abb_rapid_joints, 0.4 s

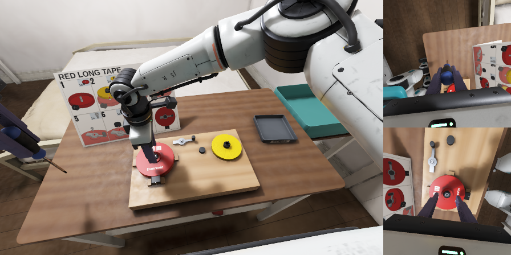R joints 105 -9 -121 75 -64 63 -17, 440 81 892, 1 0 -100, -100 -2 -1, 56. L joints 98 70 -81 113 99 -104 137, 396 336 1045, 0 0 -100, 100 5 0, 29. Torso joints 384. Base. Head -8 50. Camera 146 -11 1348, 64 -9 -77, -14 -99 0
T_ROB_R: MoveAbsJ [105.4,-9.1,-121.2,75.3,-64.5,63.0,-17.3], vmax, fine, tool0;
T_ROB_R: g_MoveTo 56.0;
T_ROB_L: MoveAbsJ [97.7,69.6,-80.8,112.6,99.1,-104.1,137.3], vmax, fine, tool0;
T_ROB_L: g_MoveTo 28.9;
Set_torso [383.7];
Set_base [0.0,0.0,0.0];
Set_head [-8.0,50.0];

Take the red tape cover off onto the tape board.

T_ROB_R: MoveAbsJ [103.9,-9.6,-121.9,74.1,-64.9,62.6,-17.7], vmax, fine, tool0;
T_ROB_L: g_MoveTo 21.0;
